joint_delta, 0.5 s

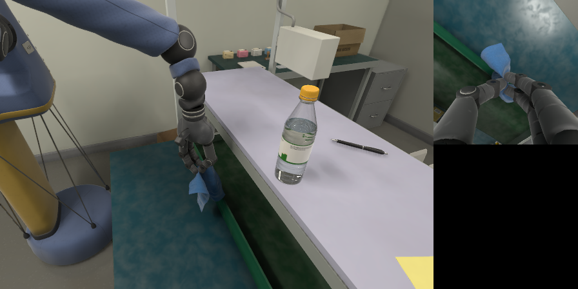R joints -22 120 -7 94 -54 24 -16, 616 -803 246, 5 -1 -100, -55 83 -4, 0, tips 0 -10 177, 15 6 178, -15 6 178. Torso joints 698. Camera 422 -1328 728, 35 73 -58, 90 -43 1

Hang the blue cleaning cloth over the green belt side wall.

R481506476507569484312500t500520490i500484492m500486493
